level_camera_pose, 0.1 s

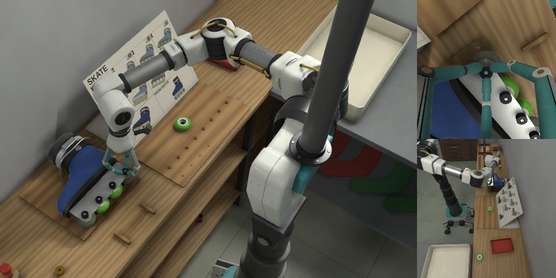R -200 1393 924, 0 100 0, -14 0 -99, 15, tips 0 -14 199, 11 6 199, -13 8 199. Base. Camera 1487, 3 80 60, 100 -4 0
R450848481500600500486500401015t500500500i500500500m500500500 B500500500

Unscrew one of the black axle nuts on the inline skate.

R450848481500600500496500400001t500515495i480491492m520488492
